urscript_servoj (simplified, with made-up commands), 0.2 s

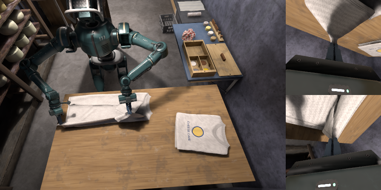R joints 68 58 -85 101 -135 55 -79, 569 -297 85, 60 -1 -80, 57 71 42, 4. L joints 102 47 -112 108 -131 61 -90, 580 211 191, 69 4 -72, -17 98 -11, 2. Torso joints 406. Base. Camera 989 292 1060, -52 2 -85, 7 100 -3
right: servoj([1.1838, 1.0162, -1.4808, 1.7593, -2.3645, 0.9573, -1.3702])
right: rq_move(246)
left: servoj([1.7784, 0.8151, -1.9594, 1.8909, -2.2931, 1.0570, -1.5695])
left: rq_move(250)
set_torso([0.406])
set_base([0.000, 0.000, 0.0000])

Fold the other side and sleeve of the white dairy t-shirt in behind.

right: servoj([1.1918, 0.9735, -1.4796, 1.6800, -2.3347, 0.9409, -1.4118])
right: rq_move(240)
left: servoj([1.7409, 0.7396, -1.9563, 1.7255, -2.2839, 0.9793, -1.6160])
left: rq_move(255)
